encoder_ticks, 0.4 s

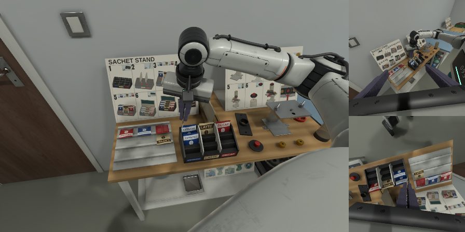R joints 75 58 -67 117 75 -101 102, 449 -283 190, 18 -9 -98, 73 68 7, 3. L joints 68 45 -12 135 -76 89 25, 332 82 463, 34 -78 -53, -90 -43 7, 128. Torso joints 397. Base. Camera 139 -44 570, 60 -39 -70, -54 -84 0
2897,2709,1283,3376,2907,904,3206,3,2819,2556,1914,3589,1188,3066,2330,128,397,0,0,2048

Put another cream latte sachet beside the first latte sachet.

2884,2778,1307,3266,3047,873,3534,6,2820,2556,1913,3588,1188,3067,2330,128,397,0,0,2048
